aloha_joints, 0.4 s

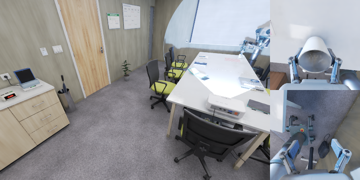R joints -24 2 -2 133 1 -108 3, 221 -227 127, 1 0 -100, 0 -100 0, 96. L joints 13 4 -9 84 5 -96 -7, 442 206 53, 0 1 -100, -27 -96 0, 73. Torso joints 491. Base. Camera 2473 3634 853, 19 -84 -51, -98 -21 -3
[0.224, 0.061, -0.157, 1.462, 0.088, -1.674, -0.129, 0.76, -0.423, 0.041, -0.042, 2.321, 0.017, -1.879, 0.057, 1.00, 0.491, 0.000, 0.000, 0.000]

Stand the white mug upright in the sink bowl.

[0.223, 0.052, -0.151, 1.613, 0.079, -1.823, -0.087, 0.60, -0.424, 0.041, -0.041, 2.322, 0.017, -1.878, 0.057, 1.00, 0.491, 0.000, 0.000, 0.000]
